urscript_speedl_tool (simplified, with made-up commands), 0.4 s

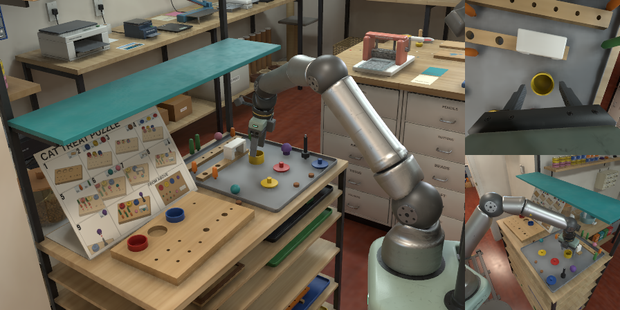R 41 777 1610, -16 99 6, 38 0 93, 68. Base. Camera 832, -2 44 90, 100 5 0

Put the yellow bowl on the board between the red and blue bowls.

speedl(in_tool([0.002, 0.000, 0.043, 0.00, 0.00, 0.00]), a=5)
rq_move(98)
set_base([0.000, 0.000, 0.000])
